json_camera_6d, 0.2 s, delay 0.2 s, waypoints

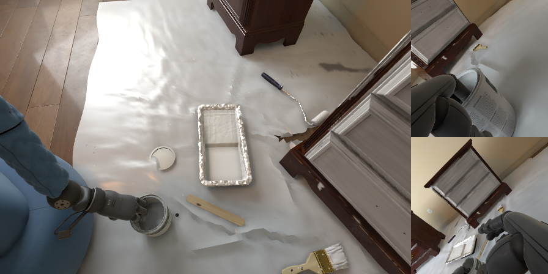R -339 424 196, 0 -75 66, 99 11 12, 96, tips 17 -13 122, 29 106 124, 6 107 125, -18 107 121. L -220 253 636, 14 50 85, -99 1 15, 14, tips 17 -25 123, 24 -54 125, 6 -57 125, -13 -57 121. Camera 761, 3 -50 -87
{"right": {"position": [-0.339, 0.424, 0.196], "rotation": [0.160, -0.654, -0.739, 0.987, 0.109, 0.117], "gripper": 0.096, "thumb": [0.017, -0.013, 0.122], "index": [0.029, 0.106, 0.124], "middle": [0.006, 0.107, 0.125], "ring": [-0.018, 0.107, 0.121]}, "left": {"position": [-0.220, 0.253, 0.636], "rotation": [-0.073, 0.863, -0.499, -0.988, 0.006, 0.155], "gripper": 0.014, "thumb": [0.017, -0.025, 0.123], "index": [0.024, -0.054, 0.125], "middle": [0.006, -0.057, 0.125], "ring": [-0.013, -0.057, 0.121]}}

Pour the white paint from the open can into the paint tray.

{"right": {"position": [-0.339, 0.424, 0.196], "rotation": [0.160, -0.655, -0.738, 0.987, 0.109, 0.117], "gripper": 0.096, "thumb": [0.017, -0.013, 0.122], "index": [0.029, 0.106, 0.124], "middle": [0.006, 0.107, 0.125], "ring": [-0.018, 0.107, 0.121]}, "left": {"position": [-0.221, 0.252, 0.637], "rotation": [-0.072, 0.863, -0.499, -0.988, 0.006, 0.154], "gripper": 0.000, "thumb": [0.018, -0.042, 0.119], "index": [0.023, -0.044, 0.121], "middle": [0.006, -0.051, 0.123], "ring": [-0.013, -0.052, 0.120]}}
